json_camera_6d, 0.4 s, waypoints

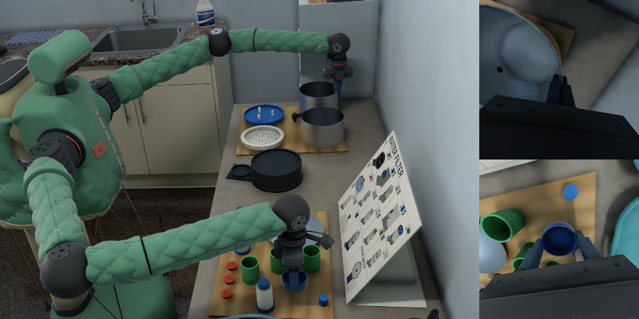R 138 297 1238, 9 84 54, -8 54 -84, 63. L 405 -276 2025, 8 84 53, 100 -7 -5, 3. Base. Camera 984, -8 -84 -53
{"right": {"position": [0.138, 0.297, 1.238], "rotation": [0.993, -0.036, -0.114, -0.076, 0.542, -0.837], "gripper": 0.063}, "left": {"position": [0.405, -0.276, 2.025], "rotation": [0.003, -0.535, 0.845, 0.997, -0.066, -0.045], "gripper": 0.003}, "base": [0.000, 0.000, 0.000]}

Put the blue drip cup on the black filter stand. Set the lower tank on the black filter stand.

{"right": {"position": [0.116, 0.201, 1.254], "rotation": [0.994, -0.029, -0.109, -0.077, 0.537, -0.840], "gripper": 0.057}, "left": {"position": [0.405, -0.276, 2.025], "rotation": [0.017, -0.536, 0.844, 0.996, -0.062, -0.059], "gripper": 0.000}, "base": [0.000, 0.001, 0.000]}
